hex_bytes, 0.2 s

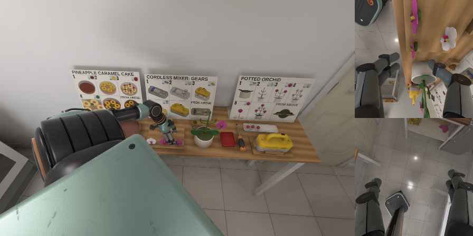R 568 193 -248, 46 89 0, 22 -12 -97, 126, tips 0 -75 146, 12 74 147, -12 74 147. L -16 730 483, 42 91 -2, 6 -1 100, 55, tips 0 37 145, 12 -35 146, -12 -36 147. Base. Head 50 50. Camera 833, 0 77 64, 100 0 0

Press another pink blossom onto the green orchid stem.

8008008008008008000008008008008008008008008008008318078BA800800800A3A8007BD80080083F80180083D801800800800800800
